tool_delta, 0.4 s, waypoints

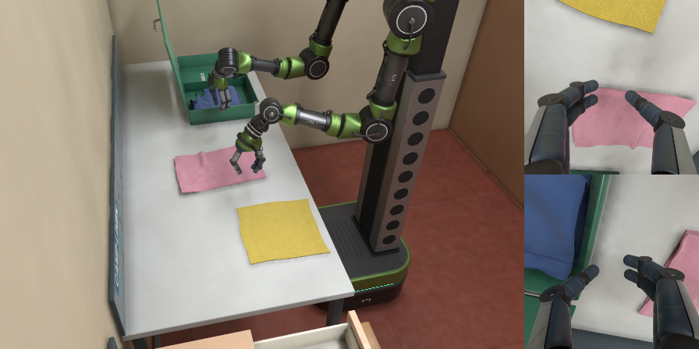R -164 1039 1663, -2 100 0, 59 1 -81, 34, tips 0 -26 146, 12 25 146, -12 25 146. L -44 1065 1288, -6 100 -2, -92 -6 -38, 37, tips 0 28 146, 12 -27 147, -12 -27 147. Base. Camera 1953, 0 65 76, 100 -1 0

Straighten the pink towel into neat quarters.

R499595502502497440504t500497500i500503500m500503500 L478472498499500502502t500502500i500499500m500498500 B500500500
